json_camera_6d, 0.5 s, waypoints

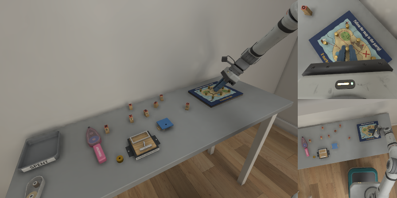R 378 -59 836, -52 67 53, 14 -54 83, 10. Camera 465, -9 -84 -53
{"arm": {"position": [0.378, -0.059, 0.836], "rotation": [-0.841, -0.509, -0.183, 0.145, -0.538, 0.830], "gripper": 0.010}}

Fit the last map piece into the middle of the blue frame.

{"arm": {"position": [0.379, -0.055, 0.838], "rotation": [-0.841, -0.508, -0.183, 0.144, -0.538, 0.830], "gripper": 0.000}}
